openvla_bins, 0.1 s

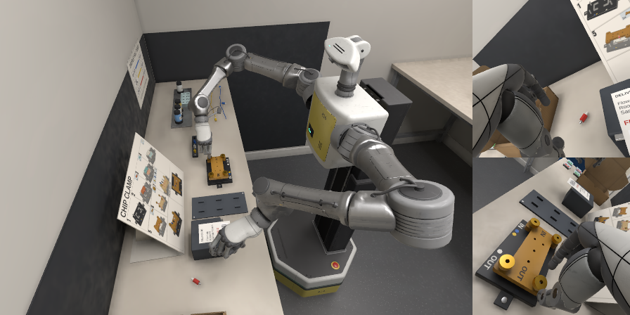R -131 -24 1237, 2 74 67, 13 67 -73, 20, tips 14 26 134, 16 77 136, 7 47 80, -11 44 71. L -34 287 798, -27 81 52, 84 -7 54, 34, tips 14 -16 125, 16 -86 127, 7 -47 80, -11 -43 71. Base. Camera 891, -2 -74 -67

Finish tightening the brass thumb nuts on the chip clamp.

129 126 125 128 124 124 48 128 128 128 128 128 128 128 128 128 128 128 128 128 128 128 128 128 128 84 128 128 128 128 128 128 128 128 128 128 128 128 128 128 128
